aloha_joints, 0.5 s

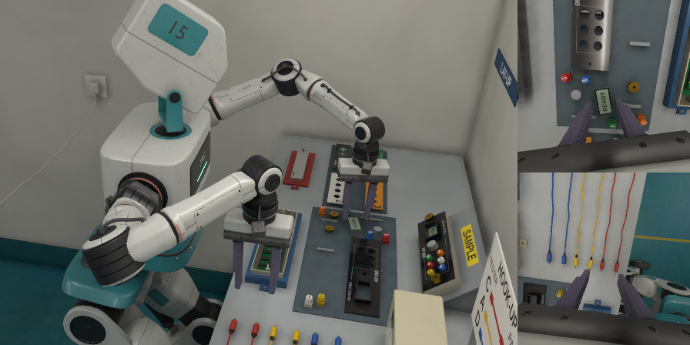R joints 150 68 -123 117 -61 102 138, 340 -324 139, 0 0 -100, -100 2 0, 60. L joints 118 18 -123 71 124 -79 -37, 550 133 42, -1 0 -100, -98 -18 0, 48. Torso joints 196. Base. Camera 461 -1283 955, -11 86 -50, 99 16 5
[2.061, 0.307, -2.147, 1.242, 2.157, -1.378, -0.648, 0.38, 2.616, 1.187, -2.144, 2.050, -1.069, 1.780, 2.400, 0.47, 0.196, 0.000, 0.000, 0.000]

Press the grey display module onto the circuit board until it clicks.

[2.039, 0.314, -2.151, 1.259, 2.138, -1.349, -0.627, 0.38, 2.616, 1.187, -2.144, 2.050, -1.068, 1.780, 2.400, 0.47, 0.196, 0.000, 0.000, 0.000]
